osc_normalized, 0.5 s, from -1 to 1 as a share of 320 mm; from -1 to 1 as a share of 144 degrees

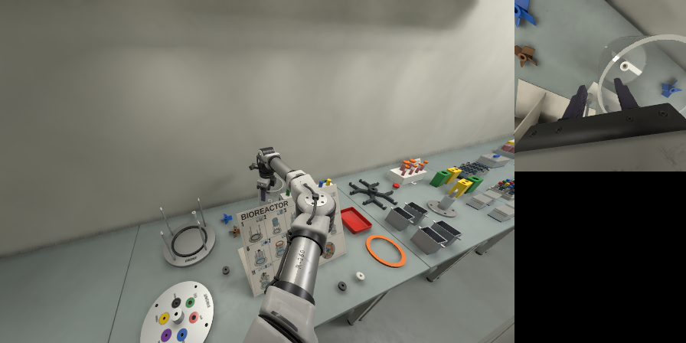R 842 -290 120, -1 0 -100, 71 -71 0, 50. Base. Camera 253 -30 695, 78 -28 -56, -34 -94 0

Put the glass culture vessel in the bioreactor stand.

[0.000, 0.000, 0.000, 0.000, 0.000, -0.001, 1.00, 0.000, 0.000, 0.000]
